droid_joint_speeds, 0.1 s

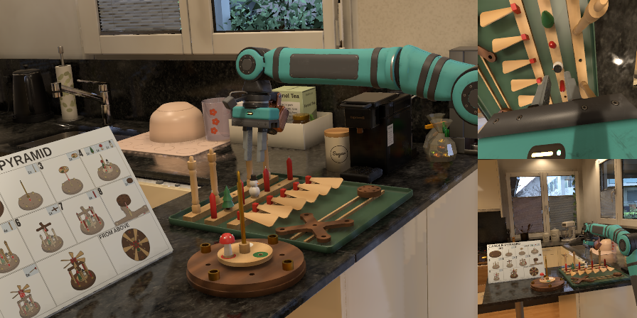R joints 9 16 73 10 90 93, 814 -82 1032, 4 17 -98, 98 -20 0, 27. Camera 111 1480 1469, 42 -87 -25, -91 -41 -8

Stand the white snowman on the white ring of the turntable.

[0.00, 0.00, 0.00, 0.00, 0.00, 0.00, 0.75]
